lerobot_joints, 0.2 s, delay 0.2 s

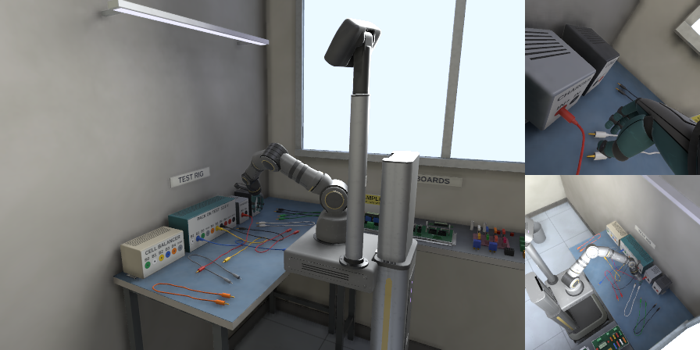R joints -17 55 -49 86 10 39 75, 537 -223 86, 11 7 -99, -3 -100 -7, 20, tips 13 23 104, 18 55 105, 4 56 105. Torso joints 576. Base. Camera -322 1138 625, 50 -84 -22, -86 -51 -2
{"j1.pos": -17.3, "j2.pos": 54.5, "j3.pos": -48.8, "j4.pos": 86.0, "j5.pos": 10.2, "j6.pos": 39.0, "j7.pos": 74.8, "grip.pos": 25, "thumb_x.pos": 12.6, "thumb_y.pos": 22.6, "thumb_z.pos": 104.3, "index_x.pos": 18.0, "index_y.pos": 55.4, "index_z.pos": 105.1, "middle_x.pos": 3.6, "middle_y.pos": 56.1, "middle_z.pos": 105.0, "t1.pos": 576.5, "forward.pos": 0.0, "left.pos": 0.0, "turn_left.pos": 0.0}

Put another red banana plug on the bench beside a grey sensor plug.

{"j1.pos": -23.1, "j2.pos": 56.0, "j3.pos": -55.8, "j4.pos": 87.1, "j5.pos": 11.7, "j6.pos": 52.2, "j7.pos": 91.4, "grip.pos": 3, "thumb_x.pos": 14.2, "thumb_y.pos": 37.1, "thumb_z.pos": 100.4, "index_x.pos": 17.7, "index_y.pos": 46.5, "index_z.pos": 102.8, "middle_x.pos": 3.6, "middle_y.pos": 51.4, "middle_z.pos": 103.7, "t1.pos": 576.4, "forward.pos": 0.0, "left.pos": 0.0, "turn_left.pos": 0.0}
